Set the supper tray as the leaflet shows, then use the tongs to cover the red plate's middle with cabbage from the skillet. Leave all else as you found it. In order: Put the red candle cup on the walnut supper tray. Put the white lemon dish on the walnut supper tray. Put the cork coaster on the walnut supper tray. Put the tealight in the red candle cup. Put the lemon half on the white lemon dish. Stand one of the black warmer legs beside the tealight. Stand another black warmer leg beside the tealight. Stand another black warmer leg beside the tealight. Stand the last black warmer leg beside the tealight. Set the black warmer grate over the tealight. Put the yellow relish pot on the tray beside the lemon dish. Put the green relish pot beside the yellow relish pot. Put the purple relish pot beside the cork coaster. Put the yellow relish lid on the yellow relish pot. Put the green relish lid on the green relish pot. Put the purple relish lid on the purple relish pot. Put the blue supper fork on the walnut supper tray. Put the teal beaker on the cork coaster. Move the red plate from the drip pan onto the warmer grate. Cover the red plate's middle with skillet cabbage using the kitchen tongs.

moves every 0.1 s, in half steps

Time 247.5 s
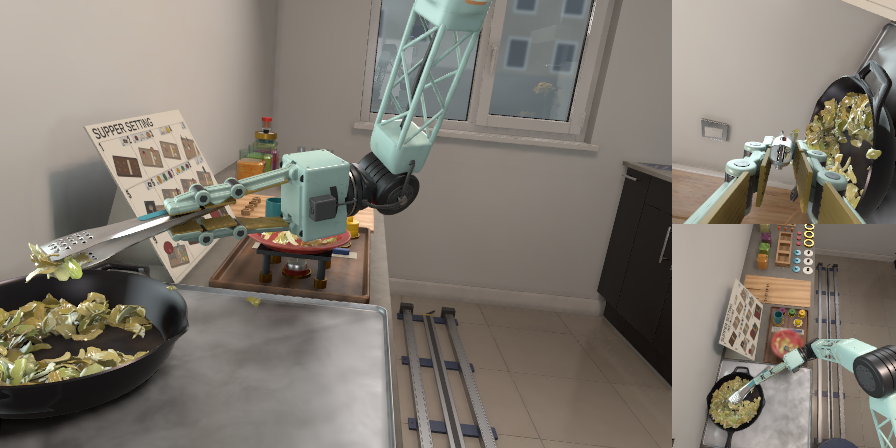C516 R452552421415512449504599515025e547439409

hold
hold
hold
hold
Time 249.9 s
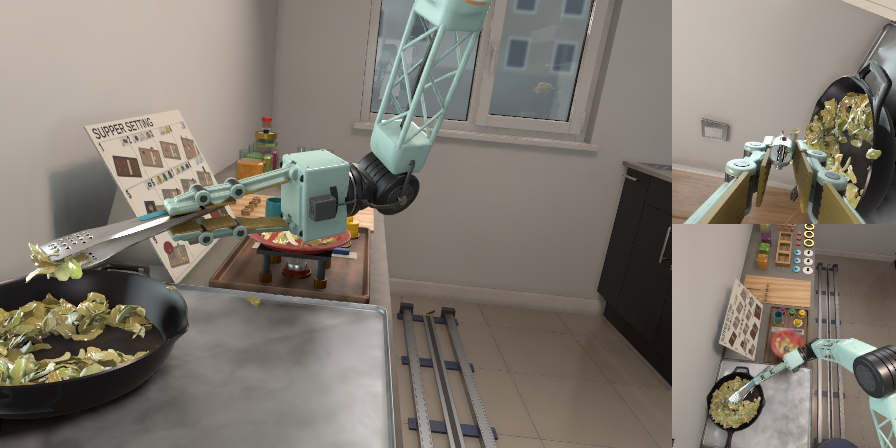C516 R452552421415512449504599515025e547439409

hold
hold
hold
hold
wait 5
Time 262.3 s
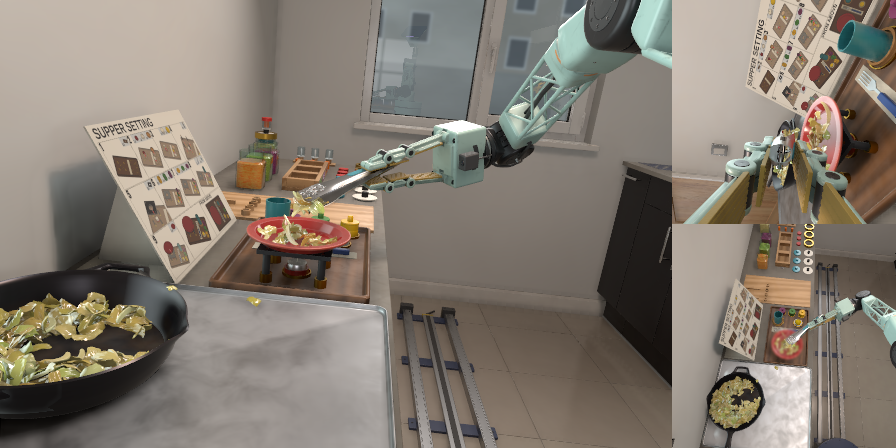C516 R524546500412522458517597516025e599470433

R521520529508502491500
R515514520506502495500
R508510513505502496509
hold
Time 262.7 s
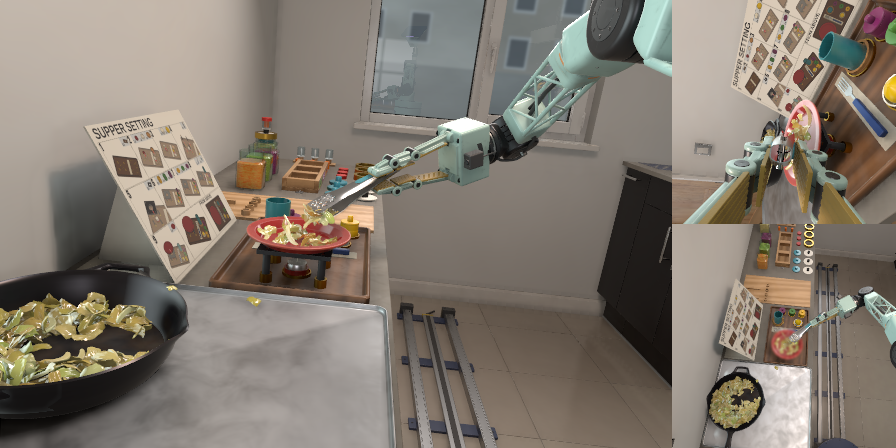C516 R527549505413529459522595521025e601473433

hold
R500500500
hold
R500500500500500500497
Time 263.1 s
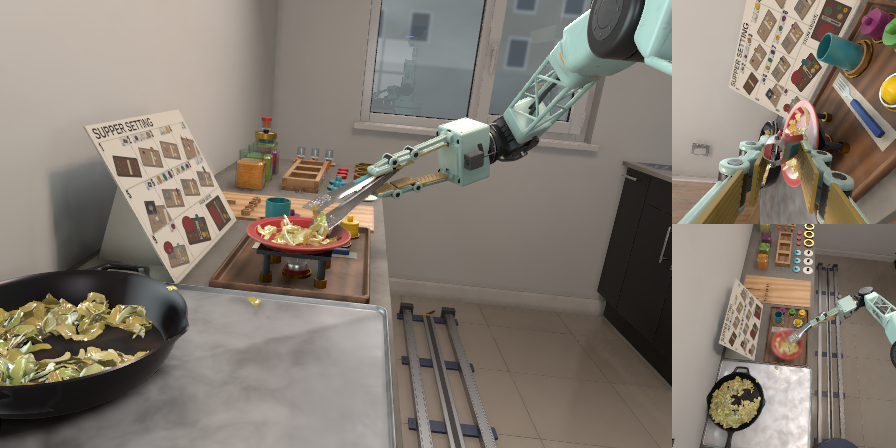C516 R527549505413529460522595521034e601472433

R498498499
R493486495506500492496
R486472488511500484510
R478456482518500474500
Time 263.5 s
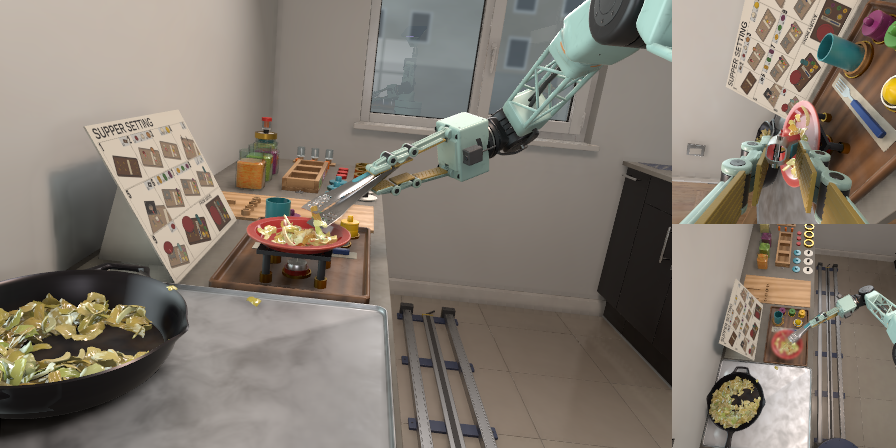C516 R526547504414534461526593524033e599465431

R473452479523500467500
R468452476527500465490
R467452474527498465500
R473444479524498465500
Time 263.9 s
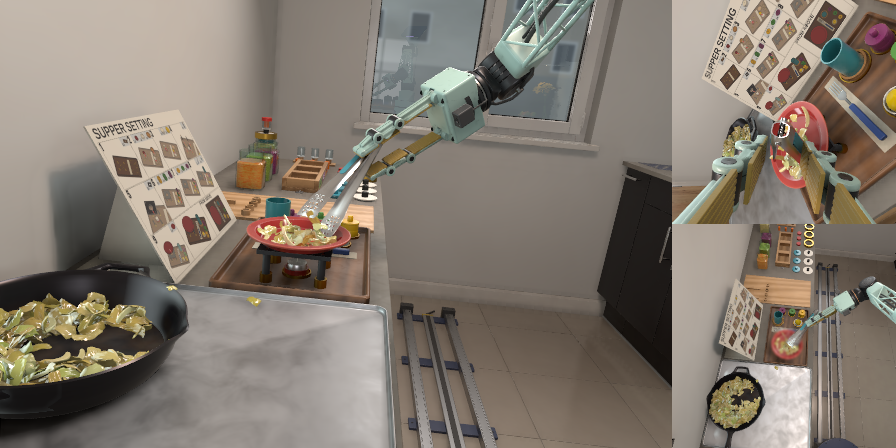C516 R519537499424558470545580539042e591437419

R480436486520498468500
R488442492517500475500
R491460496511500484500
R495482497
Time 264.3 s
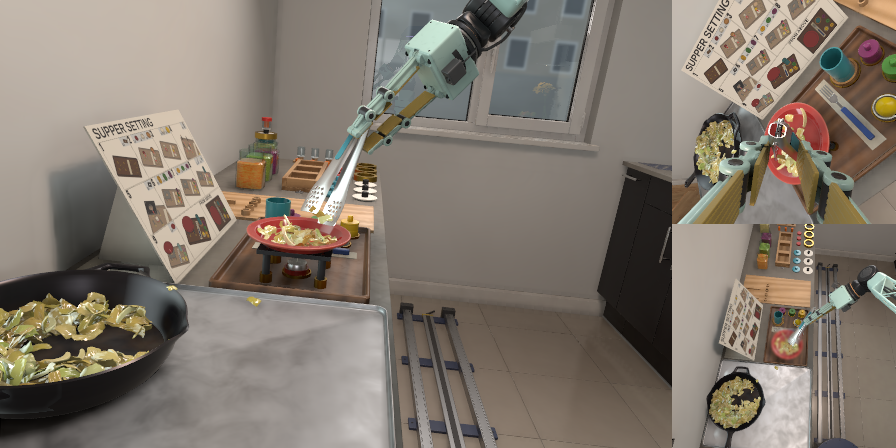C516 R516526497436573478558565548034e585420407

R498494499501498498500
hold
hold
hold
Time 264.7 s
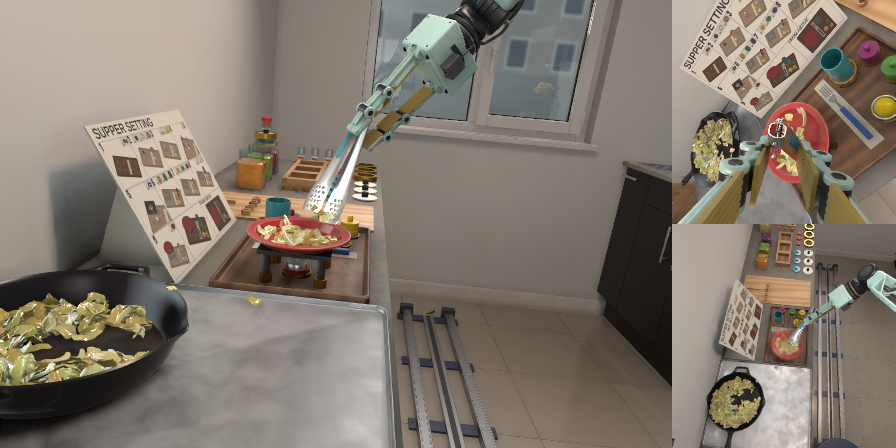C516 R516525497437574478558565549034e584419406

hold
hold
R500500500500500500490
R500500500500500500490
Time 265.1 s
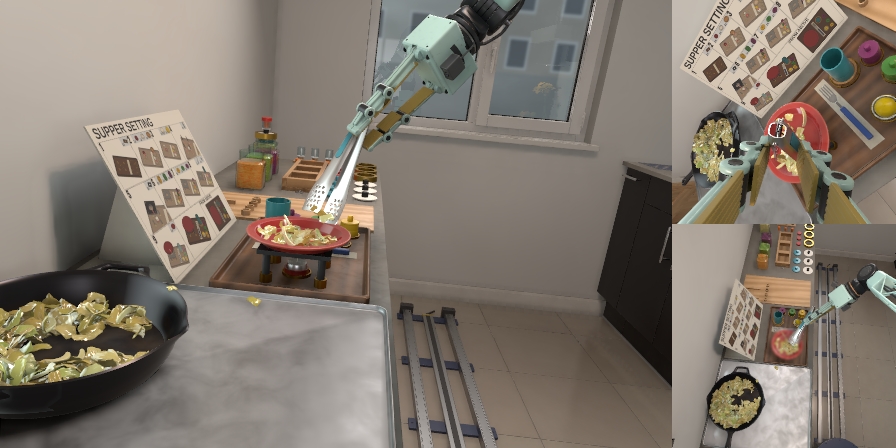C516 R516525497437574478558565549033e584419407

R500498500500500500490
hold
R500496500
R499488497
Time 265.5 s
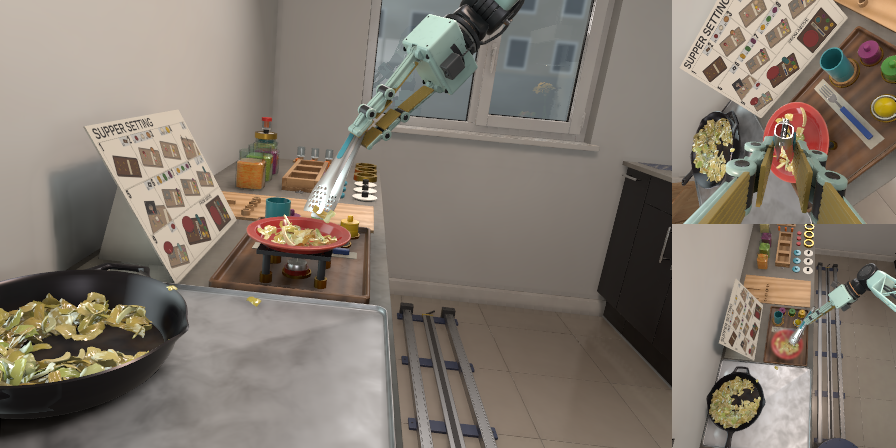C516 R516525497437574478559564549025e584419406

R498478492
R494474469498500503500
R488480443495498507500
R483488415493498510500
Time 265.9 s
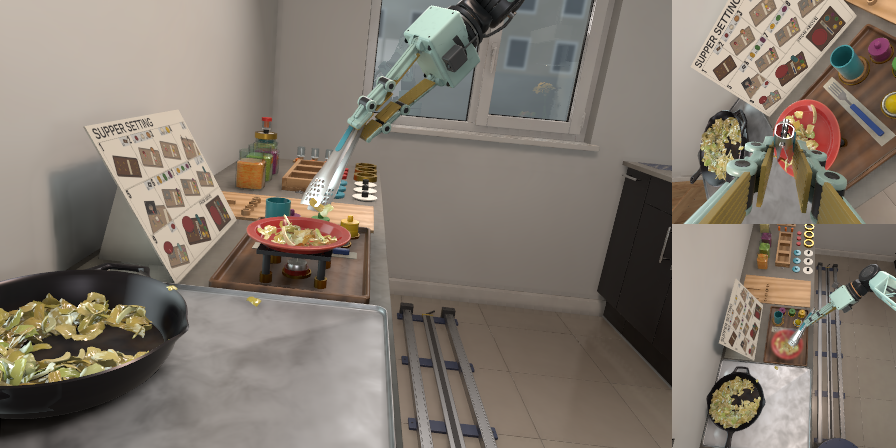C516 R515521490435572477557567548024e584413402

R481494397492496512500
R481496387490494510500
R479498386489494512500
R478504385489494512500
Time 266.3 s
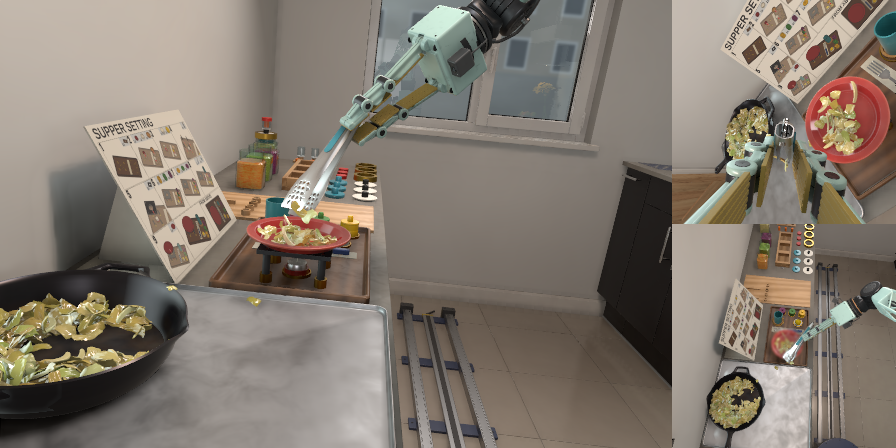C516 R511520468429565473550574546024e585402392

R479512386489494512500
R480520389489492512500
R480532391488492511500
R480542396488492511500
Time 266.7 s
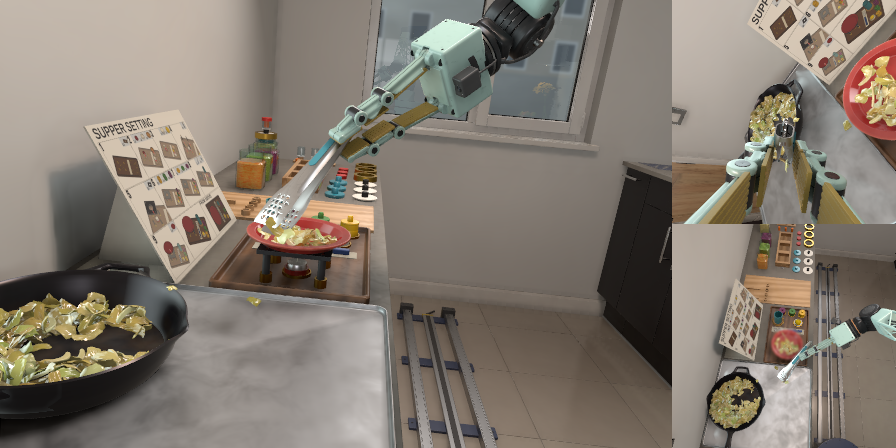C516 R507525444424557468542580542024e584396386

R478550398489492512500
R481558401489492512500
R483564405489492512500
R483566408489492512500
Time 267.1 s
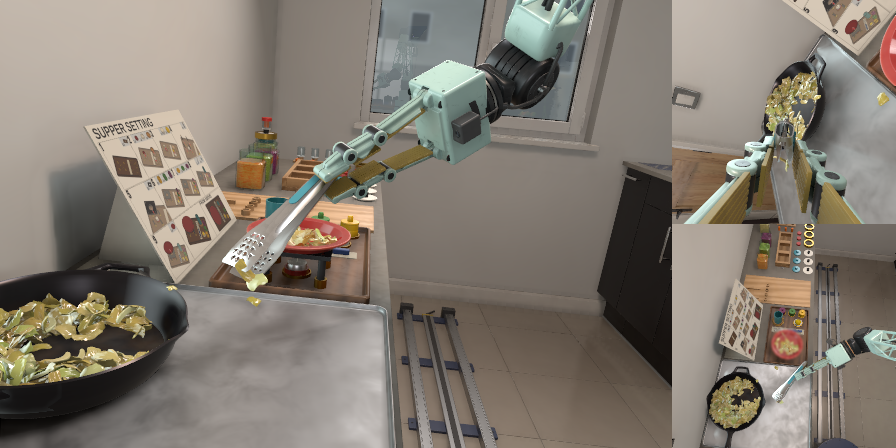C516 R502536423420547462533586538024e581399389

R483568408489492512500
R482568407489492512500
R484566411490494510500
R487564430488496506500
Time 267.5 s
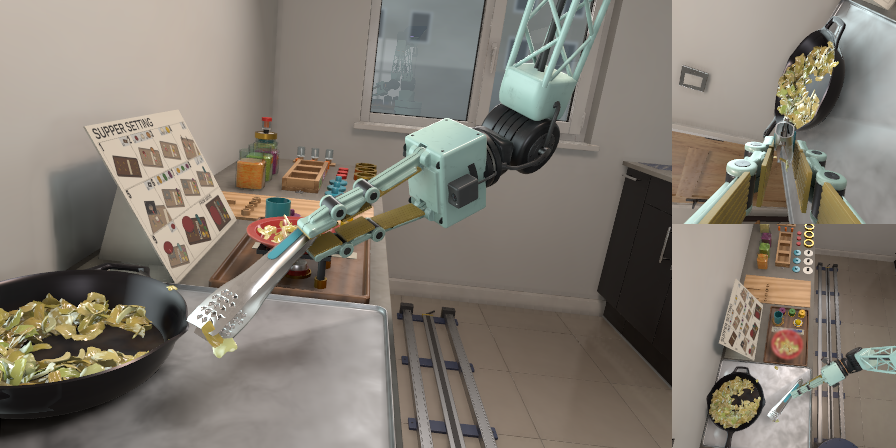C516 R499551403418537457523591533024e577409398

R492560451484500499500
R495558475477504491500
R495554489471508482500
R495552504469510478500
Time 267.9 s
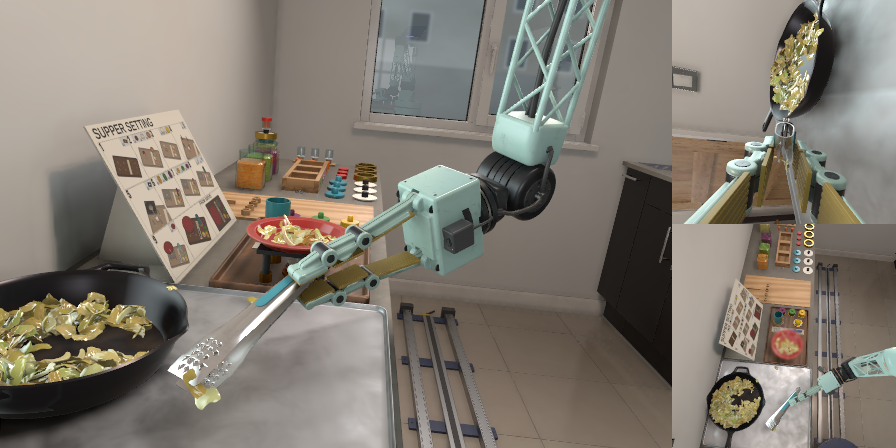C516 R498563397418534454529594517024e574420405

R494548508472510478500
R496534509472510478500
R495520507473510476500
R493512507474510475500
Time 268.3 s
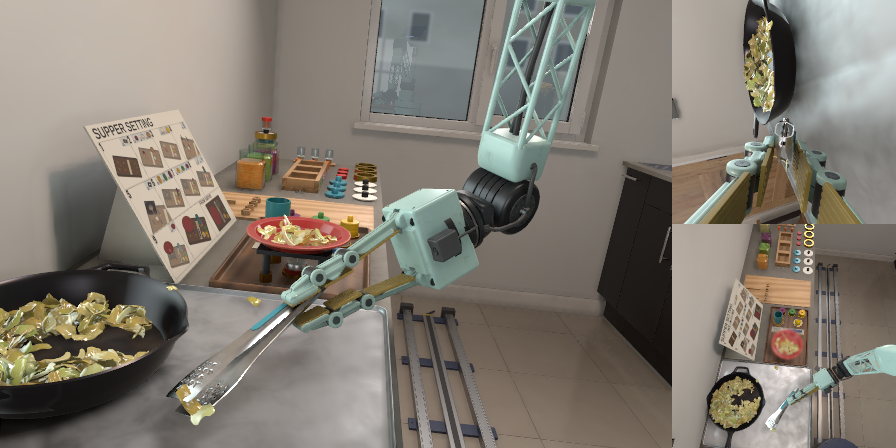C516 R496570398420537452544589494024e571426409

R492512509472510473500
R492512509471510475500
R493510510473510476500
R490510510474510475500
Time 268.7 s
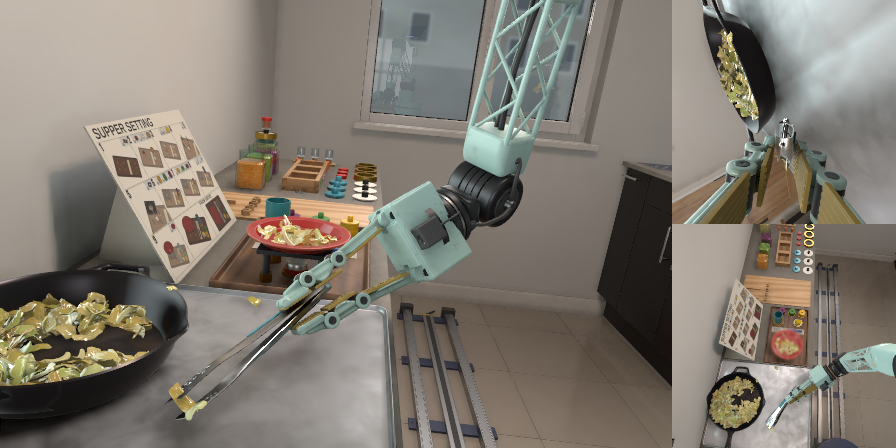C516 R495573400424541449559576473024e568426408

R490508510474508475500
R489508509472508473500
R492506509472508473500
R490506508474508475500
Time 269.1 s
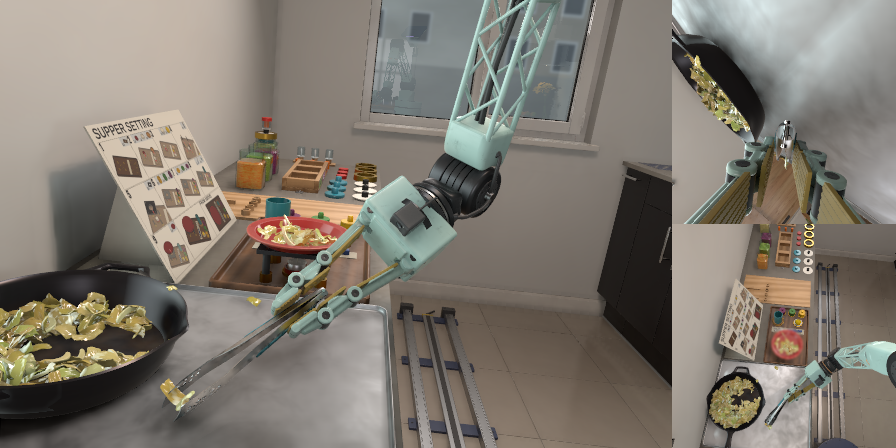C516 R493575402430545444571555456024e564427408

R489506509475508473500
R489506509475508473500
R490504510475508473500
R490504510474508475500
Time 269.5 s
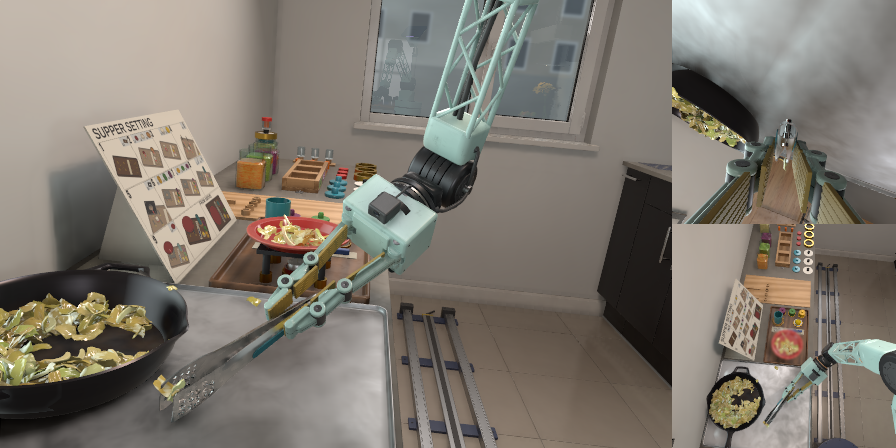C516 R491576404436548439577530443024e560429408

R490506508472508473500
R492508509472508473500
R493512507477506477500
R495530507487504486500
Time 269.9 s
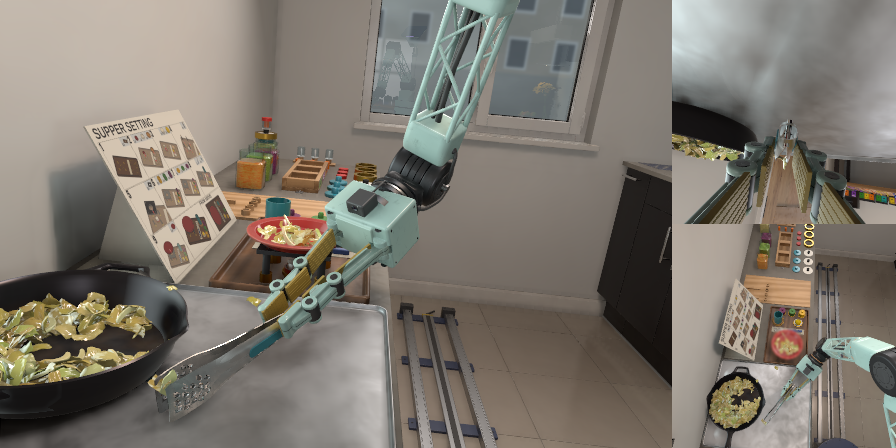C516 R489578406443547433577503437024e555434410

R498544503
R501544503499502502500
R500530500
R500514500
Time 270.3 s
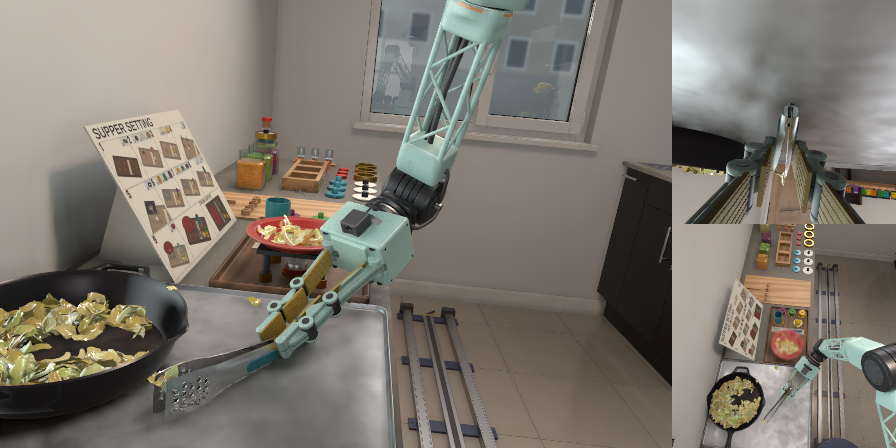C516 R488586407443546432577500436024e554442414

R500504500501500498527
hold
hold
hold
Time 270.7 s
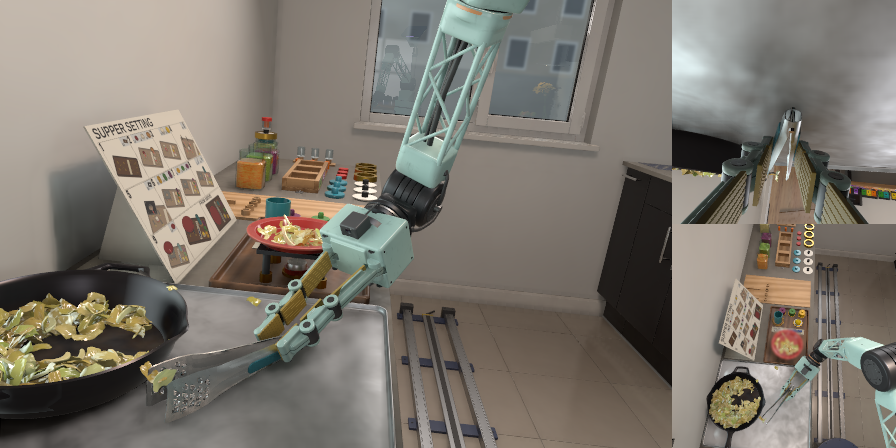C516 R489586407443546432577500436036e554442414

hold
hold
hold
hold
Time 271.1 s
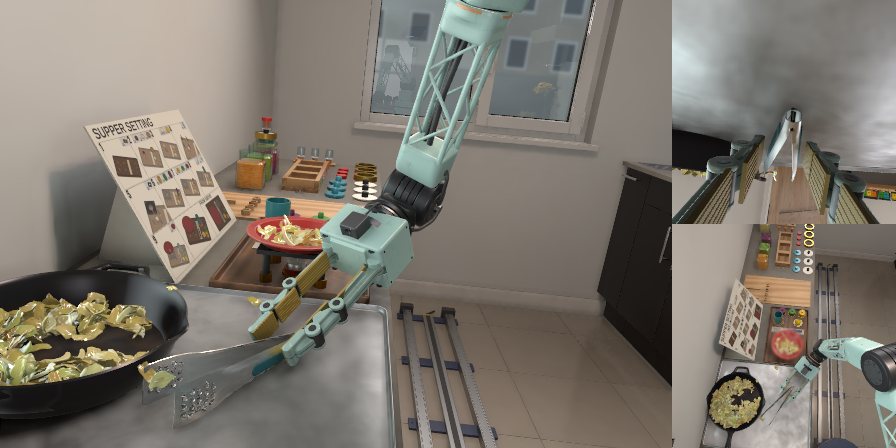C516 R488586407443547432577500436051e554442413

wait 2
R500498500
R500490500
R502480501
R502464504
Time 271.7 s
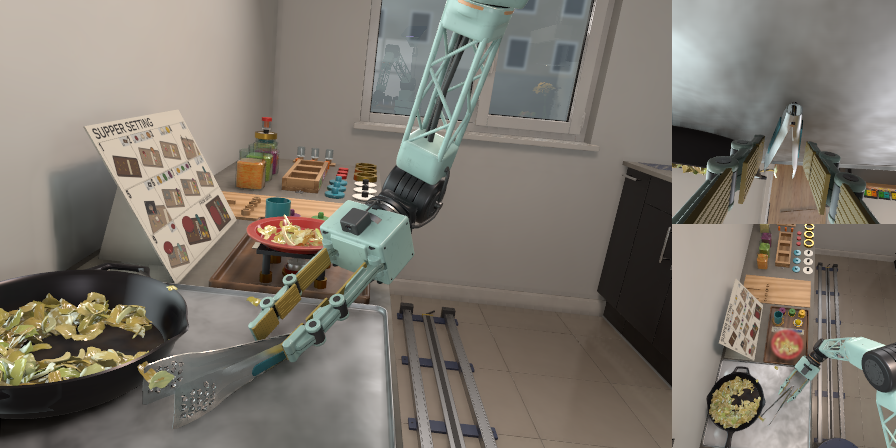C516 R489584407443547432577500436051e554440413

R504456505
R505462506
R505476506
hold
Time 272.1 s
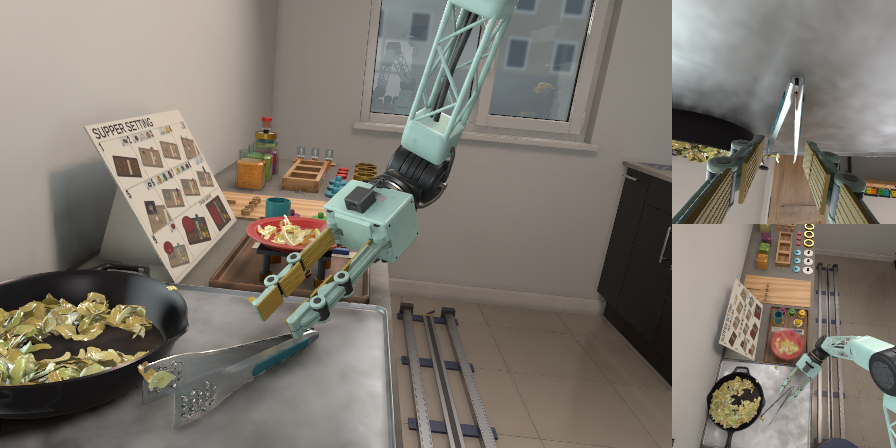C516 R490576408443547432577500436051e556434410

hold
R500500500
hold
R500502500
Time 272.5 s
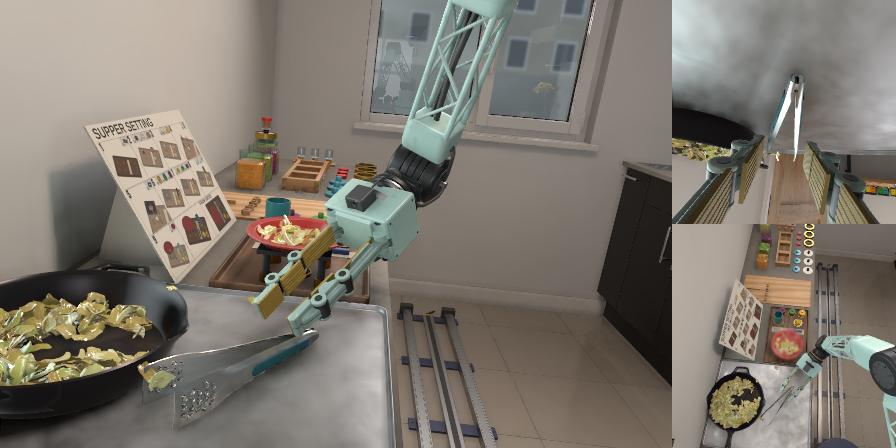C516 R490576408443547432577500436051e556434410

R501512498
R499524497
R499542497500498500500
R499550497
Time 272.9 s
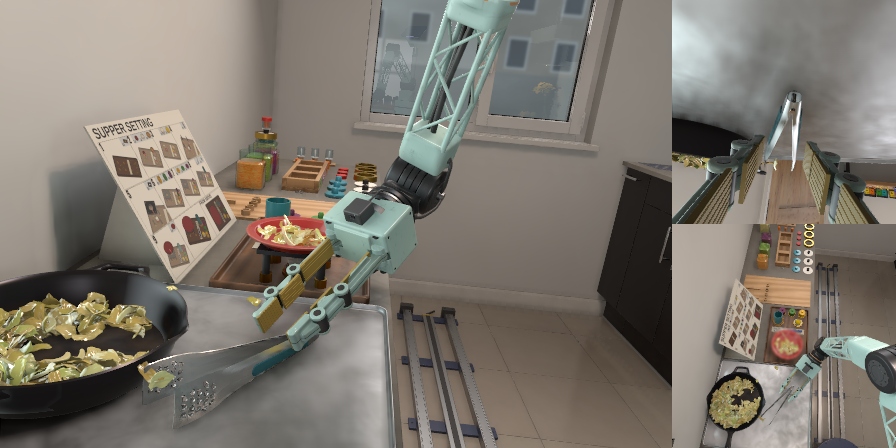C516 R490583408444547431577500437051e555438412

R501542498
R501528498
R500514500
hold
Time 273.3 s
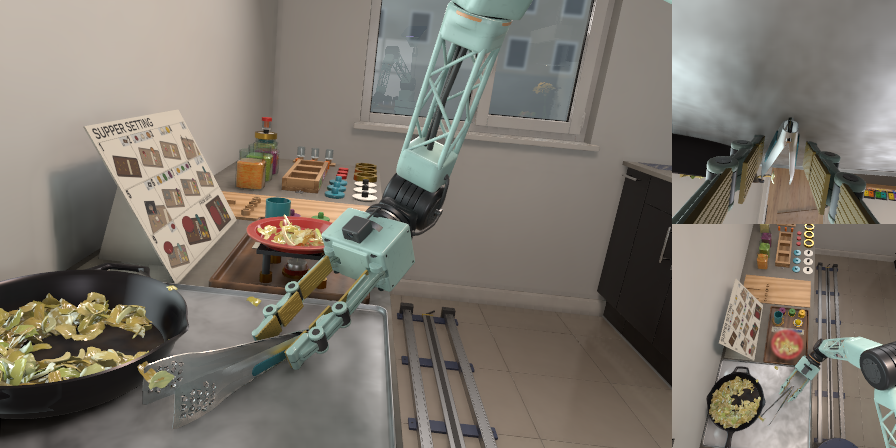C516 R490588407444546431577500437051e554444415

hold
R500500500500500500478
hold
hold
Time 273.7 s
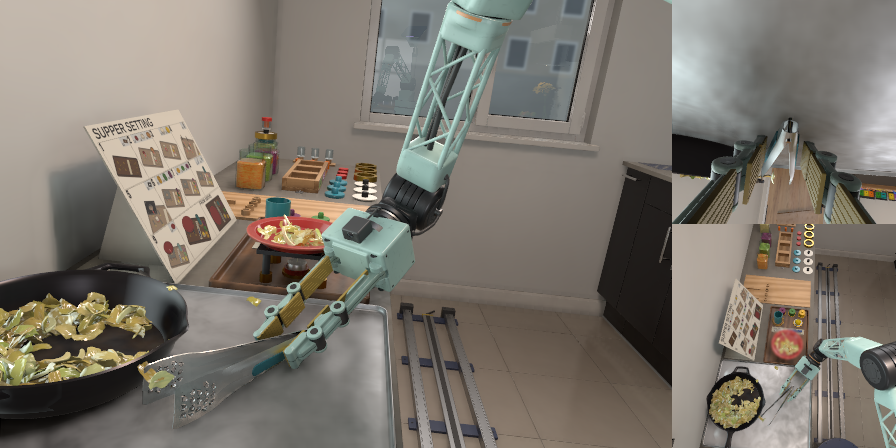C516 R490588407444546431577500437038e554444415

hold
hold
R500498500500500500497
hold
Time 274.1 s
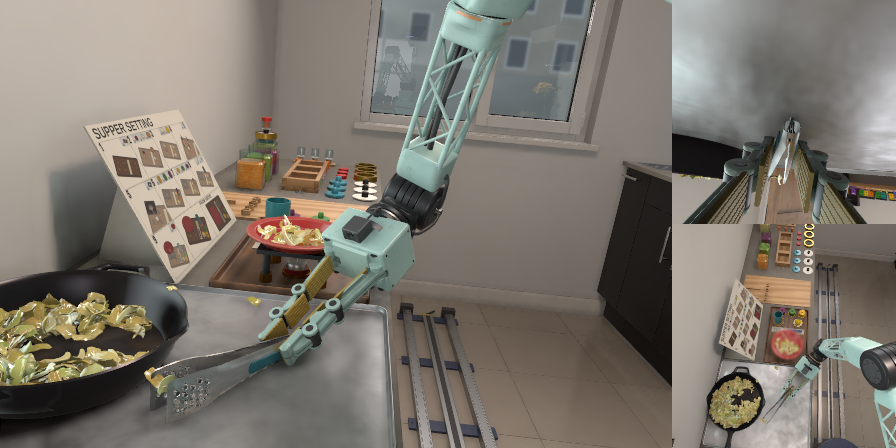C516 R490588407444546431577500437027e554444415

R500500500
R500498500
R498488499
R497472498
R496450495
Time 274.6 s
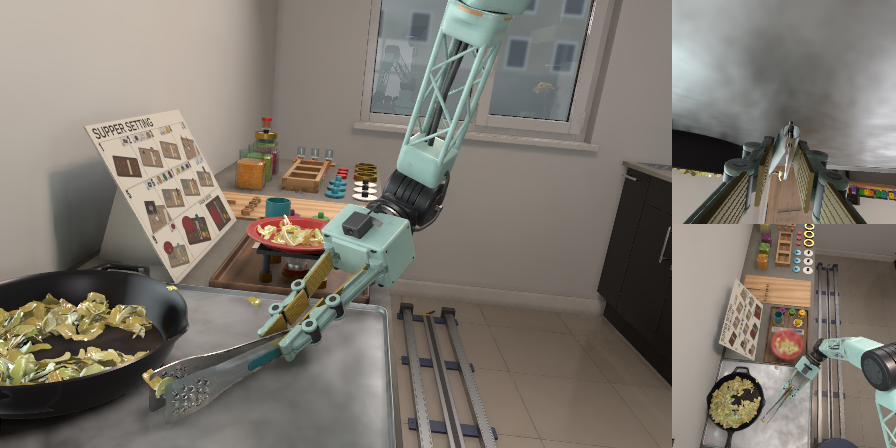C516 R489585407444546431577500437027e554441413

R497436493
R498440492503498502500
R500456493508496510500
R503476495514492519500
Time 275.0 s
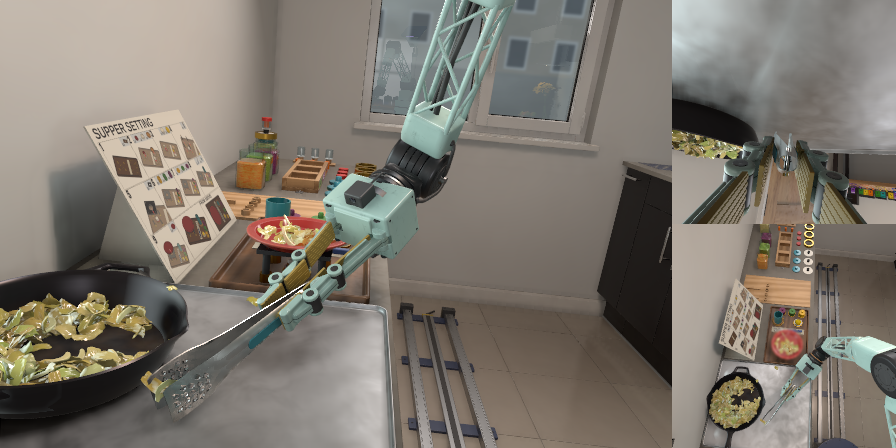C516 R489573406443547433578504437027e556431408

R506490495519488525500
R506496495521488529500
R509498494523488530500
R512498494523488530500
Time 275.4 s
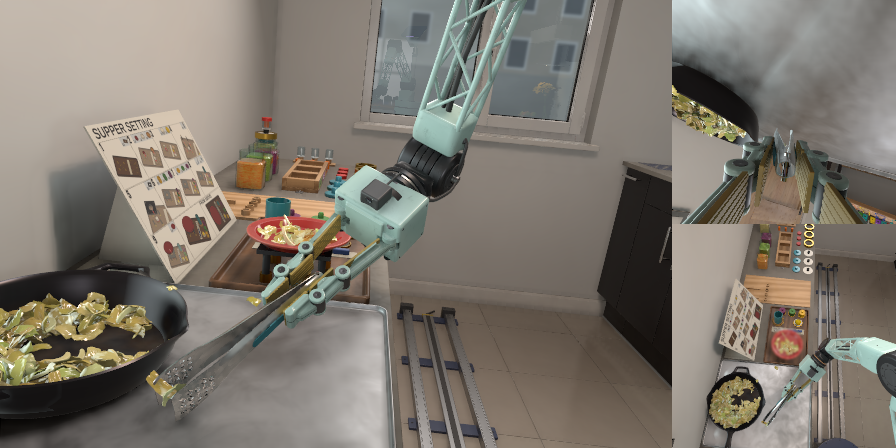C516 R490572404439546435579530447027e559429407

R509498494522488528500
R507498493522488528500
R506498495524488529500
R508498496524490529500
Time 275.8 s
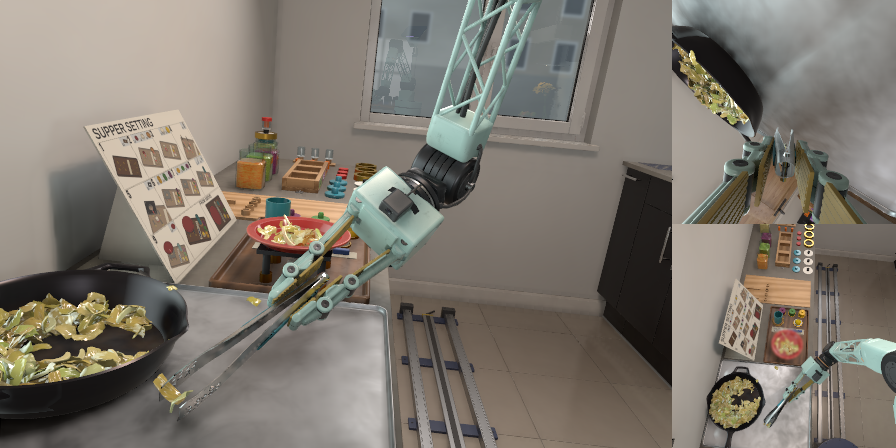C516 R492572403435543438574555461027e562428408

R509496494522490528500
R509496494522488528500
R510496492522488528500
R510496492522488528500
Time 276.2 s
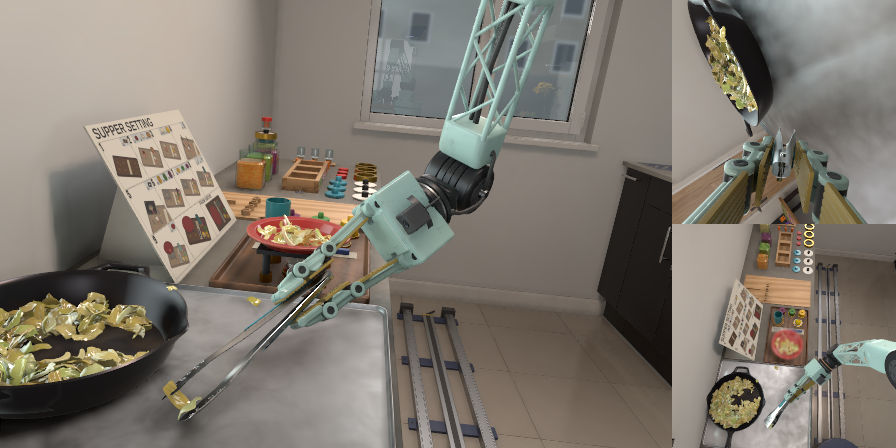C516 R494571402431540440563575478027e565428409

R510494492523488530500
R507494493523488530500
R509492494522488528500
R507486493523488526500
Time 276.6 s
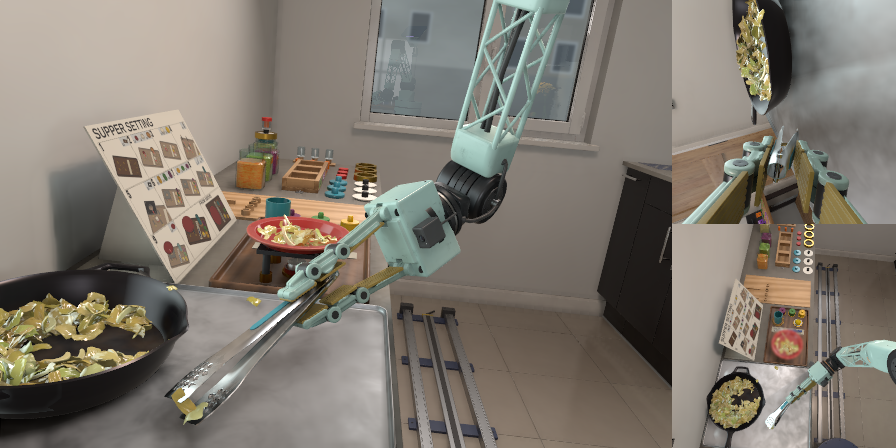C516 R496570400428535440546589497027e567429410

R507478493525488524500
R503460492526488523500
R502444494527488521500
R500438493526488518500
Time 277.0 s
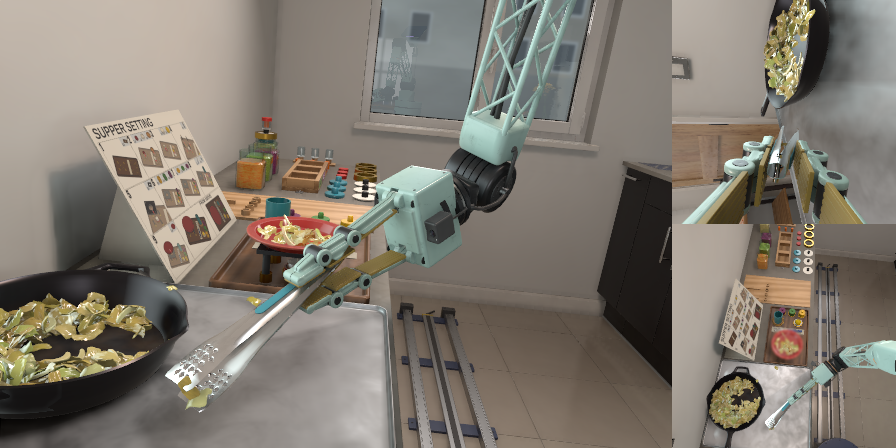C516 R497562399427535441529594519027e569423406

R501434496523492516497
R494422501513502509500
R489416509502516504500
R471430524498528503500
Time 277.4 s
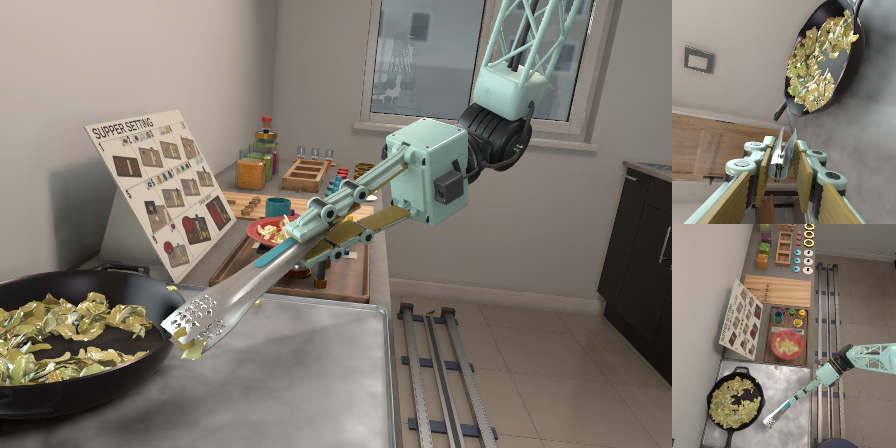C516 R496546399424537447524593529025e572408395

R456452540497534505500
R435474555497538505500
R426490561497538505500
R431506557498536503500
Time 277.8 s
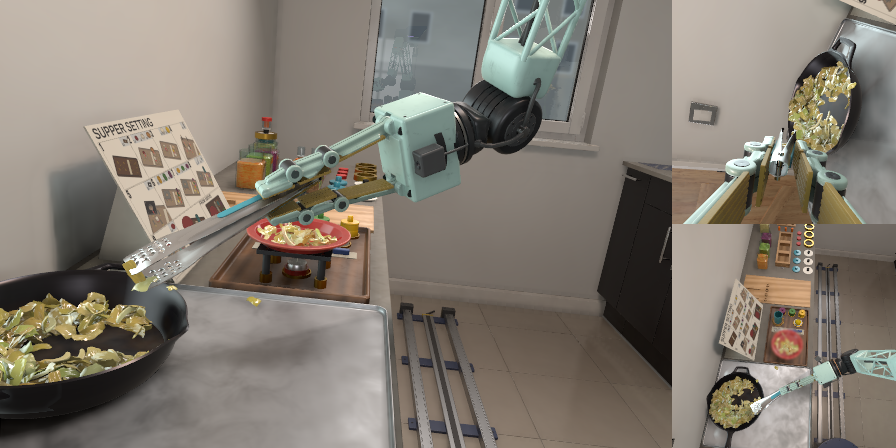C516 R483539409412534467529593521025e570402389

R446514550498534503500
R467516531498524503500
R483520517499516502500
R494512508
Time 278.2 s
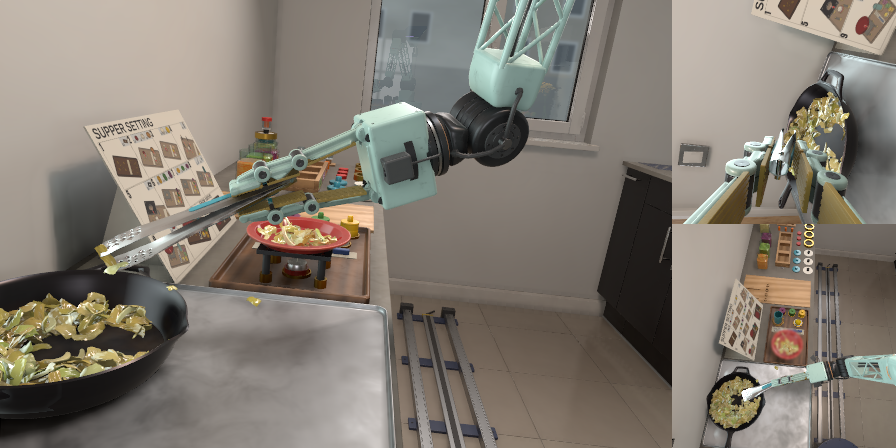C516 R475542416407533482531594515025e566404390

R499504502
hold
hold
hold
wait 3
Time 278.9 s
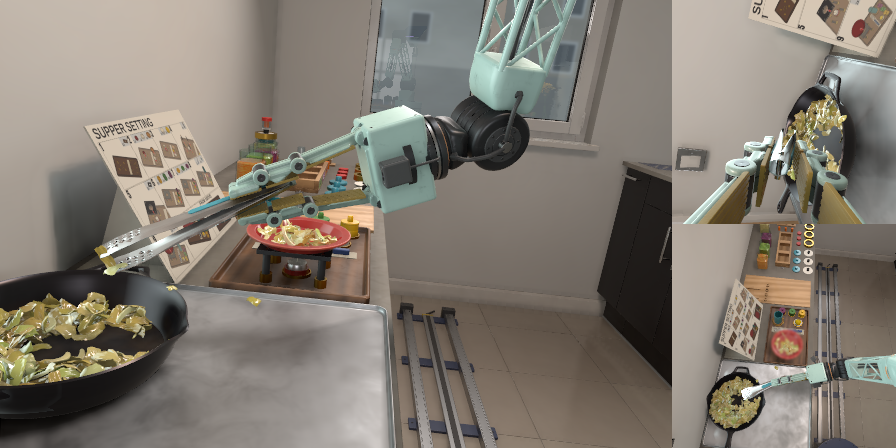C516 R475543417407533483531594514025e566404390

hold
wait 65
R491502496501500498504
R480508494
R462516488502498494500
